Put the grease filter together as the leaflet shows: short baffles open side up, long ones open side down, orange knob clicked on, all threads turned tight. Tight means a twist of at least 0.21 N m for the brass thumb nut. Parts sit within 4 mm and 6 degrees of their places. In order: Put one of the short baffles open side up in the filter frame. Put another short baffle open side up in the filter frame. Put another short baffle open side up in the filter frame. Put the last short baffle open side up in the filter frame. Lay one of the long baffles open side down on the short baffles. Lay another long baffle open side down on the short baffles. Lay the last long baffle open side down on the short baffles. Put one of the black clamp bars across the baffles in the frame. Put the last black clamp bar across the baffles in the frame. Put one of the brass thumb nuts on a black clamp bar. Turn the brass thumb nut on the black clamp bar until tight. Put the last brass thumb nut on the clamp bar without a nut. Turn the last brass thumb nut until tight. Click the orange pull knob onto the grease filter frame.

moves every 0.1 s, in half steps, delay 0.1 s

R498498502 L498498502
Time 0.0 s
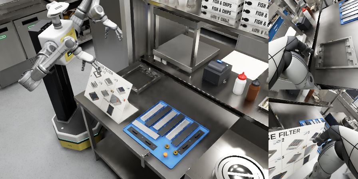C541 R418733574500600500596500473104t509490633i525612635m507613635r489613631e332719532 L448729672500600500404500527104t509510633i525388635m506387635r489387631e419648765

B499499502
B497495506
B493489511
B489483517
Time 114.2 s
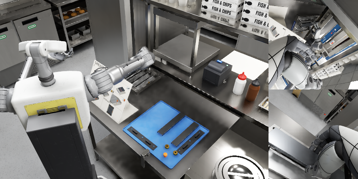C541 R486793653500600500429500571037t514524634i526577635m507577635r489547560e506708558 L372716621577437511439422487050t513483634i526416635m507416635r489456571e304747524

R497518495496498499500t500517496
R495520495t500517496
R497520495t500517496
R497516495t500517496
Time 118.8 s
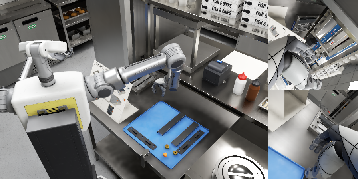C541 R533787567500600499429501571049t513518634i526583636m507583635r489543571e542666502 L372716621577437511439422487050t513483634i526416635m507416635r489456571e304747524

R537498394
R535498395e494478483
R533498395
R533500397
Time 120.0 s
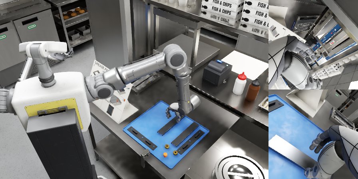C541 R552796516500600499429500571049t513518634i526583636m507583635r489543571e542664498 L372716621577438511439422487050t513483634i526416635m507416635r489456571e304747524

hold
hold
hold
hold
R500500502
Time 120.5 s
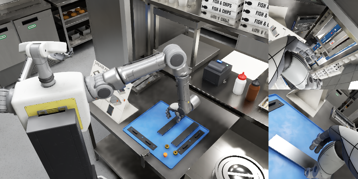C541 R551795516500600499429501571049t513518634i526583636m507583635r489543571e542664498 L372716621577437511439422487050t513483634i526416635m507416635r489456571e304747524

hold
hold
hold
R490512502502504500500
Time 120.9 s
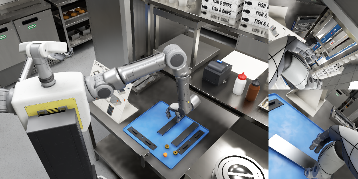C541 R552796517500600499429501571049t513518634i526583636m507583635r489543571e542664498 L372716621577437511439422487050t513483634i526416635m507416635r489456571e304747524

R485526505502506500500
R491530504
R496528501
R498524498
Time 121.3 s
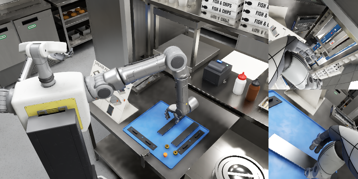C541 R550801518500600500431500573049t513518634i526583636m507583635r489543571e543668498 L372716621577437511439422487050t513483634i526416635m507416635r489456571e304747524

R497520496
R500516498
R500514498
hold
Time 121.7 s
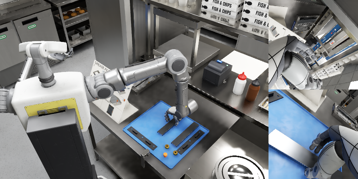C541 R550806518500600500431500573049t513518634i526583636m507583635r489543571e544673499 L372716621577437511439422487050t513483634i526416635m507416635r489456571e304747524

hold
R499498496
hold
R498498498
hold
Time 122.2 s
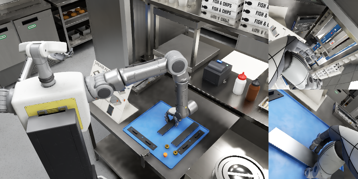C541 R550807518500600500431500573049t513518634i526583636m507583635r489543571e544674499 L372716621577437511439422487050t513483634i526416635m507416635r489456571e304747524

Rt501504500i500496500m500496500
R499500496t501505500i500494500m500495500
Rt501505500m500495500
Rt501505500i500494500m500495500
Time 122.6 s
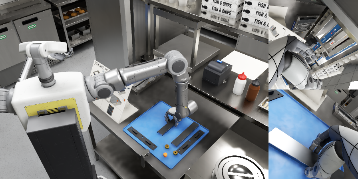C541 R550807518500600500431500573042t514521634i526580636m507580635r489543571e544674499 L372716621577437511439422487050t513483634i526416635m507416635r489456571e304747524

Rt500501500i500499500m500499500
Rt500507499i500496499m500497499r500500499
Rt501515497i499494498m499494498r500500497
Rt501518496i499492498m499492497
R498482500t501517496i499492498r500500497
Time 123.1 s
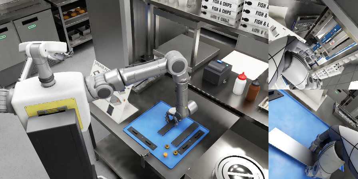C541 R550807518500600500431500573038t514523634i526577635m507577635r489543570e544674499 L372716621577437511439422487050t513483634i526416635m507416635r489456571e304747524

R495450505t501518496i499490498m500491497r500500497
R492426522t501518496r500500497
R490420549500498500500t501518496r500500497
R489434574t501518496m500492498r500501497
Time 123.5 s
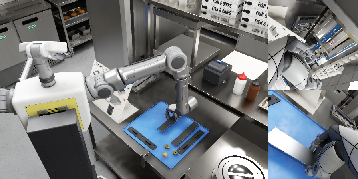C541 R549798520501600500431501573037t514524634i526577635m507577635r489544566e543666498 L372716621577437511439422487050t513483634i526416635m507416635r489456571e304747524

R491456594t501518496r500501497
R492474606t501518496r500501497
R490486608t501518496r500501498
R490492606t501518496
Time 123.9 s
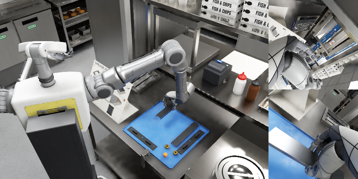C541 R547788540501600499430501572037t514524634i526577635m507577635r489545562e540659499 L372716621577437511439422487050t513483634i526416635m507416635r489456571e304747524

R488494607t501518496r500502499
R486496607t501518496
R484496608t501518496
R480496607t501518496
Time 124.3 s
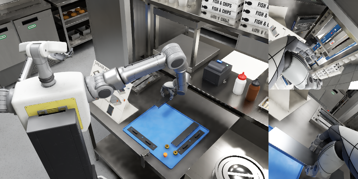C541 R545788564500600499430501572037t514524634i526577635m507577635r489547560e542667502 L372716621577437511439422487050t513483634i526416635m507416635r489456571e304747524

R475496605t501518496e499558543
R468496603502498502500t501518496e493558553
R460496602t501518496
R453496598t501518496
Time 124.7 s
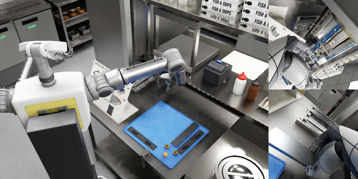C541 R540788588500600499430500571037t514524634i526577635m507577635r489547560e542679510 L372716621577437511439422487050t513483634i526416635m507416635r489456571e304747524

R446494593t501518496
R439494588t501518496
R432496584t501518496
R425496579t501518496
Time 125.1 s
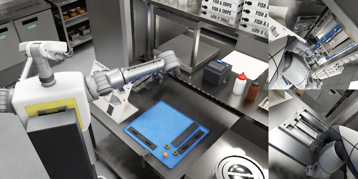C541 R529787609500600499430500571037t514524634i526577635m507577635r489547560e538689523 L372716621577437511439422487050t513483634i526416635m507416635r489456571e303747524

R420494574t501518496
R417494571t501518496
R414496569t501518496
R420500568t501518496
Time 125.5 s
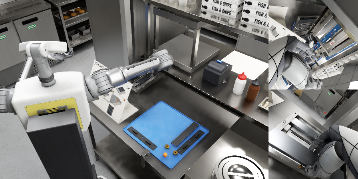C541 R513787627500600500430500571037t514524634i526577635m507577635r489547560e530694536 L372716621577437511439422487050t513483634i526416635m507416635r489456571e303747524

R429508562t501518496
R445518550500498500500t500518496
R467526536t500518496
R484522520t500518496
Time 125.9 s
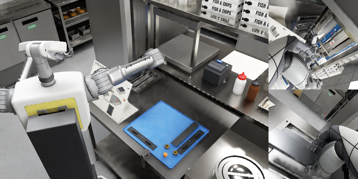C541 R498790641499600499429500571037t514524634i526577635m507577635r489547560e519700548 L372716621577437511439422487050t513483634i526416635m507416635r489456571e303748524

R493510504t500518496
Rt500518496
Rt500518496
R499496496t500518496
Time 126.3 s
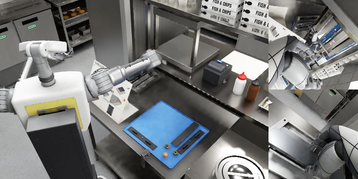C541 R496794644499600499429500570037t514524634i526577635m507577635r489547560e516704551 L372716621577437511439422487050t513483634i526416635m507416635r489456571e303748524

R499502496500500498500t500518496
R497512496t500518496
R497518496500498498500t500518496
R499518496t500518496
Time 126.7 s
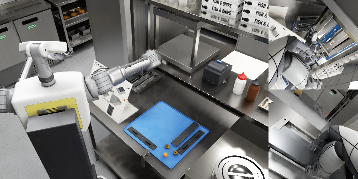C541 R495795644500600499429501570037t514524634i526577635m507577635r489547560e515705551 L372716621577437511439422487050t513483634i526416635m507416635r489456571e303748524

R499518496500500498500t500518496
R499516496t500518496
R499514496t500518496
R497514496t500518496
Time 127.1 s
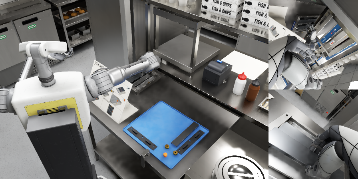C541 R496800644501600498429502570037t514524634i526577635m507577635r489547560e513709552 L372716621577437511439422487050t513483634i526416635m507416635r489456571e303748524

R497514496t500518496
R499514496t500518496
R499510496t500518496
Rt500518496i499491498
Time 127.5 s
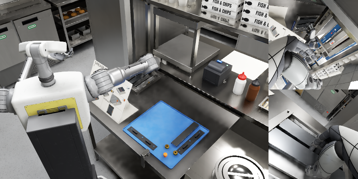C541 R496803644501600499429502570037t514523634i526577635m507576635r489547560e512712552 L372716621577437511439422487050t513483634i526416635m507416635r489456571e303748524

Rt500518496
Rt500518496
Rt500518496
Rt498488499i500501500m500501500
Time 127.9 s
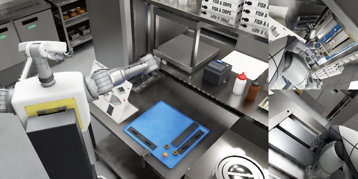C541 R496803644501600499429501570037t514523634i526576635m507576634r489547560e512713552 L372716621577437511439422487050t513483634i526416635m507416635r489456571e304747524

Rt498487499
Rt498486499m500501500
R497504495t499494500i500501500
Rt500502500
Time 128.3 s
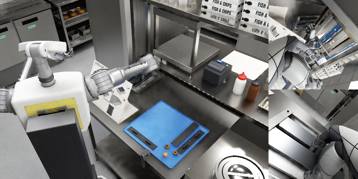C541 R496804644501600499429501570050t512510633i525576635m507575634r489547560e512713552 L372716621577437511439422487050t513483634i526416635m507416635r489456571e304747524

Rt501505501m500501501
Rt501505501
hold
hold
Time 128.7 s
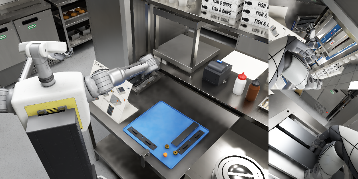C541 R496804644501600499429501570045t513514634i525576635m507575633r489547560e512713552 L372716621577437511439422487050t513483634i526416635m507416635r489456571e304747524

Rm500502501
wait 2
R502472489m500501500
R508440482i500499500m500499500
R528426459t500499500i500499500m500499499
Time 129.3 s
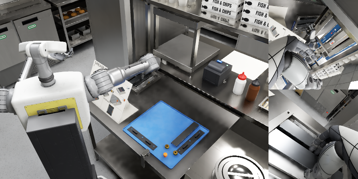C541 R496800643501600499429501570046t513515634i525577635m507576634r489547560e513711552 L372717621577437511439422487050t513483634i526416635m507416635r489456571e304747524

R546434435500502500500t500501500i500504500m500504501r500498504
R559454420t500502499i500506500m500506501r500499505e557446443
R567474412t501504499r500499506e551458442
R569488412498500502500t501504500m500503501r500499506
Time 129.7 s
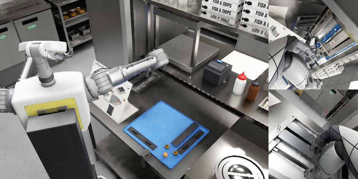C541 R507789629502600500429501571048t513516634i525581635m507580634r489545564e526696541 L372716620577437511439422487050t513483634i526416635m507416635r489456571e303747524

R567494412r500499505
R567496412r500499504
R569498410r500499502
R566498406
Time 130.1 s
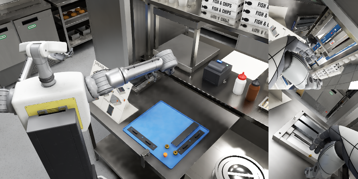C541 R522788611501600499429501571046t513520634i525582635m507582635r489544571e536688526 L372716621577437511439422487050t513483634i526416635m507416635r489456571e303748524

R562496405
R557496404
R556498405
R553498401
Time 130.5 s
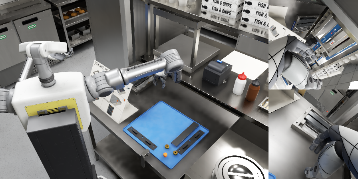C541 R536787590501600499429501571046t513520634i525582635m507582635r489543571e541681513 L372716621577437511439422487050t513483634i526416635m507416635r489456571e303748524

R550498399
R546496398
R541496395
R539498394
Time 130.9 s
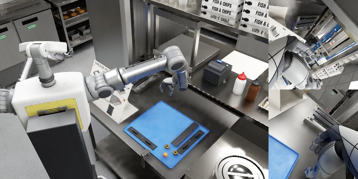C541 R547787569501600499430501571046t513520634i525582635m507582635r489543571e542672504 L372716621577437511439422487050t513483634i526416635m507416635r489456571e303748524

R537498394
R533498393
R530498391
R530498391
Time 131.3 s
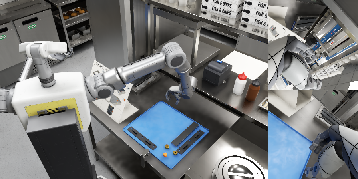C541 R555787546501600500430501571046t513520634i525582635m507582635r489543571e541664500 L372716621577437511439422487050t513483634i526416635m507416635r489456571e303748524

R528498392498502500500
R528498390
R528498390
R528500390
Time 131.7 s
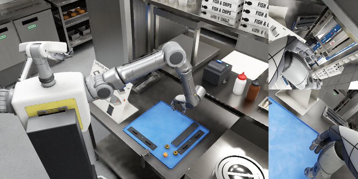C541 R561787523500600499430501572046t513520634i525582635m507582635r489543571e541661498 L372716621577437511439422487050t513483634i526416635m507416635r489456571e304747524

R526506392
R525516405
R524526419
R517536445
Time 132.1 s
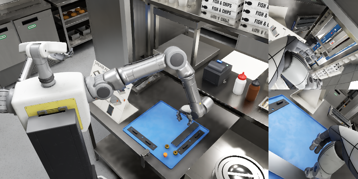C541 R567789501500600499430501572046t513520634i525582635m507582635r489543571e543665496 L372716621577437511439422487050t513483634i526416635m507416635r489456571e304747524

R510540469
R503524485
R499506494
hold
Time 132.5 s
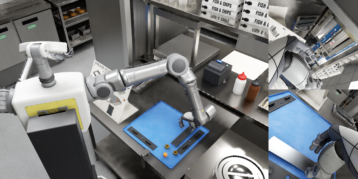C541 R570796495500600499430501571046t513520634i525582635m507582635r489543571e545674495 L372716621577438511439422487050t513483634i526416635m507416635r489456571e304747524

hold
R496512501502502500500t500502500i500499500m500498500
R495526503i500500501m500499500
R494534501t500506499i500498500m500497499r500500499
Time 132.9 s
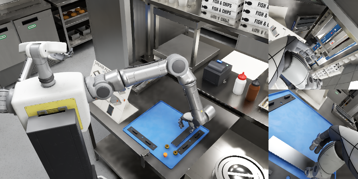C541 R569798496500600499431501572045t514520634i525581635m507581635r489543571e545674495 L372716621577437511439422487050t513483634i526416635m507416635r489456571e304747524

R498530498502500500500t500501500i500499500m500499500r500500501e505532503
R500522498t500501500r500500501e503528505
R498514498t500506499i500496500m500497500r500500499
R497506496t500499500i500499500m500499500r500500499
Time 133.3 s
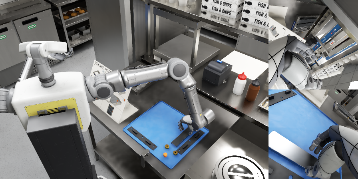C541 R569804496500600500431500572041t514523634i525580635m507580635r489543572e546680495 L372716621577437511439422487050t513483634i526416635m507416635r489456571e304747524

Rt500498500i500499500r499500500
Rr500500501
hold
Rt500498500i500502500m500503500
R499500496t499495500i500505500m500505500
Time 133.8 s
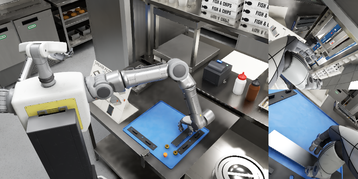C541 R569805496500600500431500572040t514522634i525579635m507579635r489543571e546681495 L372716621577437511439422487050t513483634i526416635m507416635r489456571e304747524

R501504496t499496500
R501506496
R499506496
R499504496
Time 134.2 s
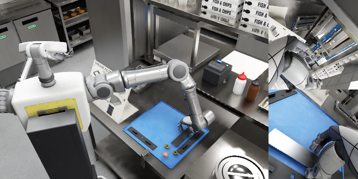C541 R569806496500600500431500572049t513518634i525583635m507583635r489543571e546683495 L372716621577437511439422487050t513483634i526416635m507416635r489456571e304747524

R498502498
R498500498
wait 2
R500500498t501504500i500497500m500497500
Rt501506500i500493500m500493500
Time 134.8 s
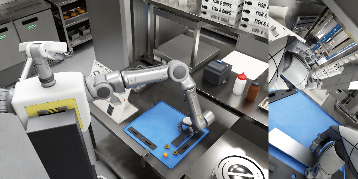C541 R569807496500600500431500572049t513518634i525584635m507583635r489543571e546683495 L372716621577437511439422487050t513483634i526416635m507416635r489456571e304747524

Ri500490500m500494500
Rt501504500i500495500m500495500
Rt500502500i500500499m500499500
Rt501510498i499498499m500497499r500500498
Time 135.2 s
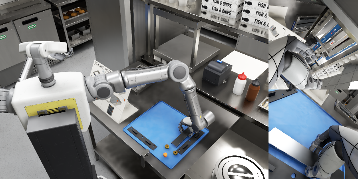C541 R569807496500600500431500572039t514522634i526577636m507578635r489543571e546684495 L372716621577437511439422487050t513483634i526416635m507416635r489456571e304747524

Rt501516497i499495499m500494498r500500497
Rt501517496i499493499m499493497r500500497
Rt501517497i499491499m499491498r500500497
R498494498t501516497r500500497
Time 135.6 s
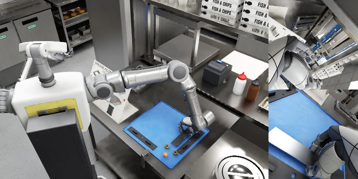C541 R569807496500600500431500572037t514524634i525578635m507578635r489544568e546684495 L372716621577437511439422487050t513483634i526416635m507416635r489456571e304747524

R496466501t501516497m500491498r500500497
R494436509t501517496r500500497
R487422533t501517496r500501497
R478426560t501517496r500501497
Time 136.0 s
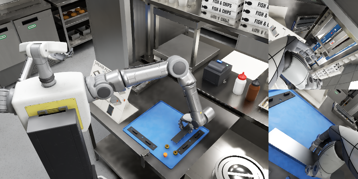C541 R569798498501600500431500572037t514524634i525577636m507577635r489544564e546677495 L372716621577437511439422487050t513483634i526416635m507416635r489456571e304747524

R474444581t501517496r500501497
R471466596500498502500t501517496r500501498
R470482602t501517496
R468490603t501517496r500502499
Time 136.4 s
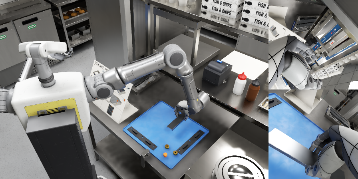C541 R563788517500600500430500572037t514524634i525577636m507577636r489545561e542663497 L372716621577437511439422487050t513483634i526416635m507416635r489456571e304747524

R468492603t500517496
R468494603t500517496i500492498
R468496603t500517496
R468496603t500517496
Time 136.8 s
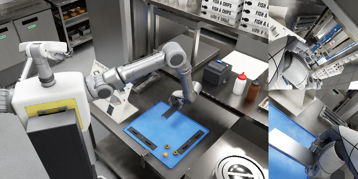C541 R557788540500600499430500572037t514524634i526577635m507577636r489547560e541662499 L372716621577437511439422487050t513483634i526416635m507416635r489456571e304747524

R467496603t500517496
R467496605t500517496
R465496604t500517496
R462496602t500517496
